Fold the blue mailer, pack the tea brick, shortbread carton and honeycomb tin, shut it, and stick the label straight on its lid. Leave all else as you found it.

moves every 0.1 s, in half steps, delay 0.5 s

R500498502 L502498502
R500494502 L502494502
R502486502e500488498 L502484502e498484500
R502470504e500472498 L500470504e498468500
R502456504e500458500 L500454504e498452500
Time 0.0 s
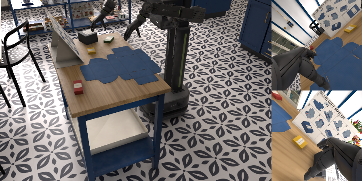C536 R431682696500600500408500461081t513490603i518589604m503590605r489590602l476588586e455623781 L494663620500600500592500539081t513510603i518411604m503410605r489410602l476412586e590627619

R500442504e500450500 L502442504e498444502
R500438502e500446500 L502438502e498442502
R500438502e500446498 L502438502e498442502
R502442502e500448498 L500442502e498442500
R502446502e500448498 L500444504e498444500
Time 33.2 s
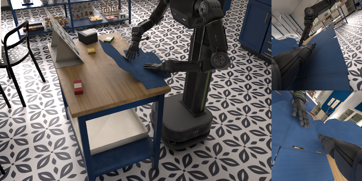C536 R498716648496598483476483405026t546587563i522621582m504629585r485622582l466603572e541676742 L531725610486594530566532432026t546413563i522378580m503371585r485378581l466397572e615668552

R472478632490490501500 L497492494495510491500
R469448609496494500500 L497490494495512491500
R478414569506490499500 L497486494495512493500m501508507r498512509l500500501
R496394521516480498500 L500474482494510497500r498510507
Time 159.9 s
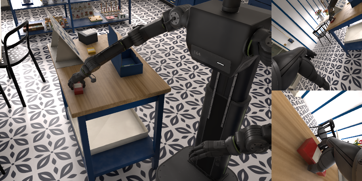C536 R414713553492594533403500476051t513509605i517572606m504574605r490572602l478570593e503638569 L561682397477597504594523475081t513510603i518411604m503411605r489410602l476412586e655607378

Rt501524496i500489498m500495499
R502494502r500496500
R502470502t501523495i500486498m500493499l500497500
R504438500500498500500
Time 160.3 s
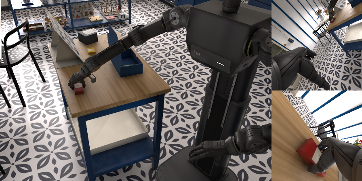C536 R414713553492594533403500476049t512506605i517568606m504568605r490568602l477570591e503638569 L561682397477597504594523475081t513510603i518411604m503411605r489410602l476412586e655607378

R515406488500486502500t500522496
R529386474500472500500
R547384454500462500500t500520496i499487498m500494499
R563396436500458498500t499518497i499490499m500495499
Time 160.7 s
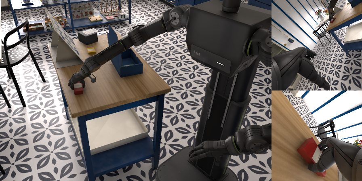C536 R414713553492594533403500476045t513511605i518568605m504568605r490568602l477566591e503638569 L561682397477597504594523475081t513510603i518411604m503411605r489410602l476412586e655607378

R580430414500458498500t499516498i500491499m500496500e492386531
R593460398500456496500t499515498e507442521
R600480393500456496500e518492516
R600486395498456498500e518506512
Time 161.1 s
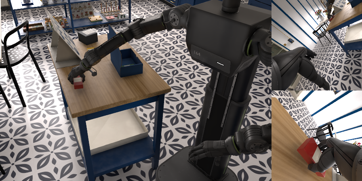C536 R415700551489594533405499470045t513510604i518567605m504568605r490568602l477564591e503628577 L561682397477597504594523475081t513510603i518411604m503411605r489410602l476412586e655607378

R601490399498458498500e509500507
R601492399498458498500t499516498e496496497
R600494397500458498500m500496499
R598492398500458498500
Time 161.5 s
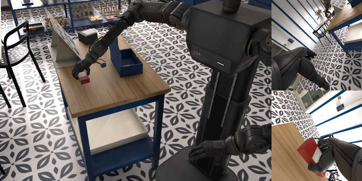C536 R427686539481594530415500448045t513510604i518567605m503568605r489567602l477564591e503609584 L561682397477597504594523475081t513510603i518411604m503411605r489410602l476412586e655607378

R598492398500456498500
R599492400498456498500t499517498i500490499
R598494398498456500500
R598492398498456500500
